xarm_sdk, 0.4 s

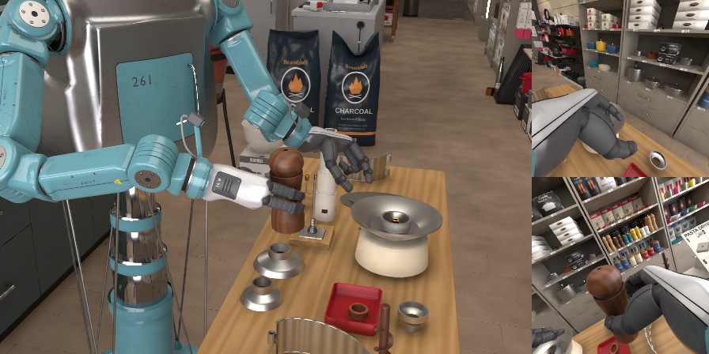R 585 -82 1080, 7 91 -40, 100 -7 0, 38, tips 15 20 124, 21 72 125, 4 74 125. L 561 146 1031, 72 -2 -69, -4 -100 -1, 28, tips 15 -17 124, 15 -77 125, 6 -44 74. Base. Camera 1211 -765 1490, -65 66 -38, 71 71 2
right.set_servo_cartesian([584.5, -82.1, 1080.3, 179.7, -66.2, 86.0])
right.set_gripper_position(334)
right.move_thumb(15.1, 20.2, 124.2)
right.move_index(20.7, 72.0, 125.0)
right.move_middle(4.0, 73.7, 125.2)
left.set_servo_cartesian([560.5, 146.0, 1031.1, -179.5, -46.1, -2.4])
left.set_gripper_position(250)
left.move_thumb(14.9, -16.8, 124.2)
left.move_index(15.1, -76.6, 125.3)
left.move_middle(6.3, -43.6, 74.2)
base.move(0.0, 0.0, 0.0)

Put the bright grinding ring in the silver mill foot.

right.set_servo_cartesian([583.7, -81.3, 1081.1, 179.6, -66.2, 86.0])
right.set_gripper_position(202)
right.move_thumb(16.3, 40.2, 119.3)
right.move_index(20.3, 59.8, 122.4)
right.move_middle(3.6, 66.4, 123.4)
left.set_servo_cartesian([559.9, 147.0, 1031.2, -179.7, -46.2, -2.4])
left.set_gripper_position(251)
left.move_thumb(15.0, -16.7, 124.2)
left.move_middle(6.3, -43.6, 73.6)
base.move(-78.4, 80.1, -1.2)
